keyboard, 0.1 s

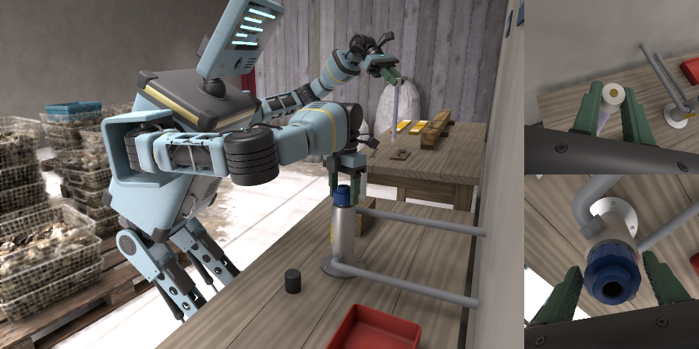R 197 351 856, 1 100 0, 52 -1 -86, 65. L 439 89 1184, 37 58 -73, -89 1 -45, 21. Base. Camera 566, -2 31 95, 100 5 0

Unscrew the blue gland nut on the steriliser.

R> e12 L> x6
